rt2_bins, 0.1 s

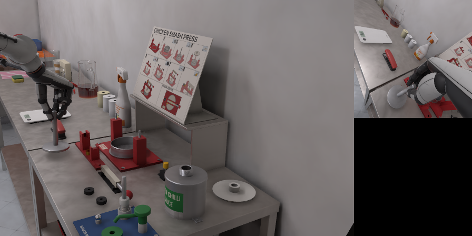R 451 274 161, 0 0 -100, 86 52 0, 6, tips 21 51 176, 34 78 178, 8 78 178, -14 59 80, -31 59 73. Base. Camera 186 -1100 615, 47 82 -33, 87 -49 2

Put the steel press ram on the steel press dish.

0 134 124 143 128 128 124 255 128 129 127 128 128 128 128 127 127 128 128 128 128 128 128 128 128 128
